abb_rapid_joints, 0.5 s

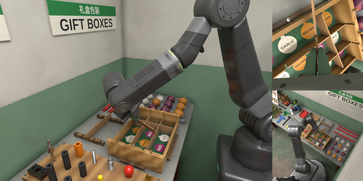R joints -29 41 85 -24 78 62, 522 83 107, -12 -53 -84, -36 -77 53, 2. Torso joints 387. Base. Camera 291 637 499, 35 -85 -40, -92 -38 0
MoveAbsJ [-28.7,40.9,84.8,-24.4,78.2,61.8], vmax, fine, tool0;
g_MoveTo 2.2;
Set_torso [386.9];
Set_base [0.0,0.0,0.0];

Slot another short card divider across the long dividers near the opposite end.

MoveAbsJ [-34.2,40.8,95.9,-32.9,72.8,54.7], vmax, fine, tool0;
g_MoveTo 24.2;
Set_base [0.0,0.1,0.0];
